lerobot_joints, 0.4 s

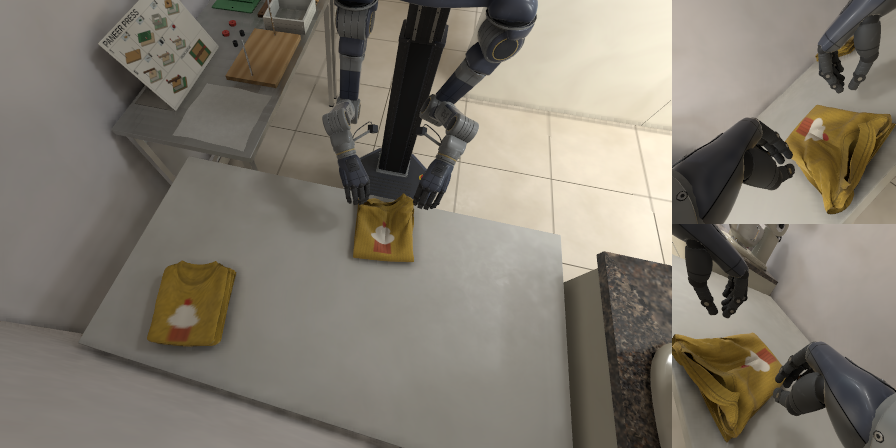R joints 2 17 -6 106 27 -74 -25, 522 -80 115, 25 18 -95, 78 54 31, 6, tips 15 36 124, 21 57 126, 4 58 125, -12 58 122, -28 60 109. L joints -74 21 74 117 0 -71 -25, 492 96 114, 29 -9 -95, -91 27 -30, 6, tips 15 -36 125, 21 -57 126, 4 -57 125, -12 -58 122, -27 -60 109. Torso joints 549. Base. Camera 1023 -11 943, -42 -13 -90, -25 97 -3
{"right_j1.pos": 1.5, "right_j2.pos": 17.1, "right_j3.pos": -6.0, "right_j4.pos": 106.1, "right_j5.pos": 27.1, "right_j6.pos": -73.5, "right_j7.pos": -25.2, "right_grip.pos": 7, "right_thumb_x.pos": 15.1, "right_thumb_y.pos": 36.0, "right_thumb_z.pos": 124.0, "right_index_x.pos": 21.1, "right_index_y.pos": 57.3, "right_index_z.pos": 125.5, "right_middle_x.pos": 4.2, "right_middle_y.pos": 57.6, "right_middle_z.pos": 125.3, "right_ring_x.pos": -12.5, "right_ring_y.pos": 57.8, "right_ring_z.pos": 121.9, "right_little_x.pos": -27.7, "right_little_y.pos": 59.8, "right_little_z.pos": 109.4, "left_j1.pos": -74.4, "left_j2.pos": 21.3, "left_j3.pos": 73.7, "left_j4.pos": 117.0, "left_j5.pos": -0.4, "left_j6.pos": -71.2, "left_j7.pos": -24.6, "left_grip.pos": 6, "left_thumb_x.pos": 14.9, "left_thumb_y.pos": -36.4, "left_thumb_z.pos": 124.5, "left_index_x.pos": 20.9, "left_index_y.pos": -57.5, "left_index_z.pos": 125.8, "left_middle_x.pos": 3.7, "left_middle_y.pos": -57.4, "left_middle_z.pos": 125.5, "left_ring_x.pos": -12.4, "left_ring_y.pos": -57.6, "left_ring_z.pos": 121.9, "left_little_x.pos": -27.5, "left_little_y.pos": -59.6, "left_little_z.pos": 109.5, "t1.pos": 549.0, "forward.pos": 0.0, "left.pos": 0.0, "turn_left.pos": 0.0}

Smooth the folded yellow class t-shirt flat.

{"right_j1.pos": 1.0, "right_j2.pos": 18.9, "right_j3.pos": -7.7, "right_j4.pos": 96.3, "right_j5.pos": 32.5, "right_j6.pos": -68.3, "right_j7.pos": -36.0, "right_grip.pos": 7, "right_thumb_x.pos": 15.2, "right_thumb_y.pos": 35.8, "right_thumb_z.pos": 124.1, "right_index_x.pos": 21.1, "right_index_y.pos": 57.8, "right_index_z.pos": 125.2, "right_middle_x.pos": 4.3, "right_middle_y.pos": 57.4, "right_middle_z.pos": 125.9, "right_ring_x.pos": -12.5, "right_ring_y.pos": 57.7, "right_ring_z.pos": 121.9, "right_little_x.pos": -27.7, "right_little_y.pos": 59.8, "right_little_z.pos": 109.5, "left_j1.pos": -68.8, "left_j2.pos": 20.8, "left_j3.pos": 69.7, "left_j4.pos": 107.4, "left_j5.pos": 7.0, "left_j6.pos": -65.8, "left_j7.pos": -34.5, "left_grip.pos": 6, "left_thumb_x.pos": 14.9, "left_thumb_y.pos": -35.7, "left_thumb_z.pos": 124.7, "left_index_x.pos": 21.0, "left_index_y.pos": -57.4, "left_index_z.pos": 125.8, "left_middle_x.pos": 3.5, "left_middle_y.pos": -58.0, "left_middle_z.pos": 125.5, "left_ring_x.pos": -12.4, "left_ring_y.pos": -57.5, "left_ring_z.pos": 121.9, "left_little_x.pos": -27.4, "left_little_y.pos": -59.6, "left_little_z.pos": 109.5, "t1.pos": 549.0, "forward.pos": -0.1, "left.pos": 0.0, "turn_left.pos": 0.0}
